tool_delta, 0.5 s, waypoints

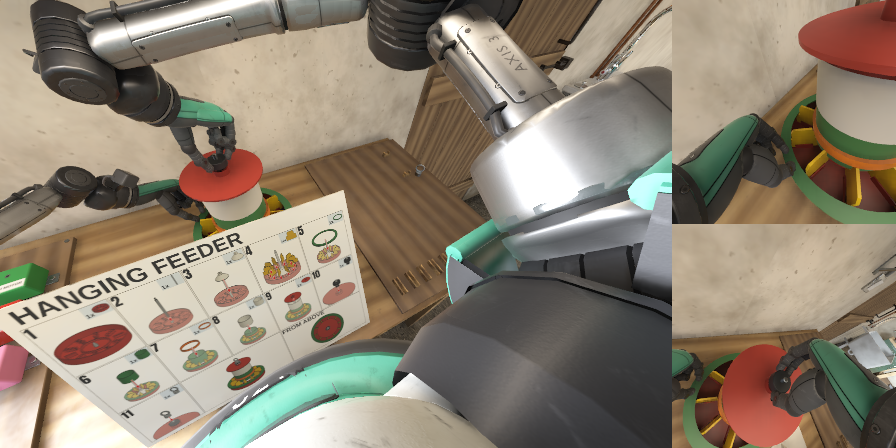R -222 277 361, 0 100 1, 34 -1 94, 28, tips 15 24 124, 24 67 126, 6 67 125, -10 43 56, -22 42 50. L -344 458 373, 41 91 -7, -12 -2 -99, 5, tips 15 -32 124, 15 -61 125, 6 -44 74, -10 -40 66, -21 -39 60. Base. Head -31 50. Camera 517, 2 80 60, 100 -3 0

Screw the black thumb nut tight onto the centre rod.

R499500500499500519485t502517496i499491498m500494498r500500500l500500500 L500500501500500500499t500499500i500499500m500500501r500500500l500500500 B500500500
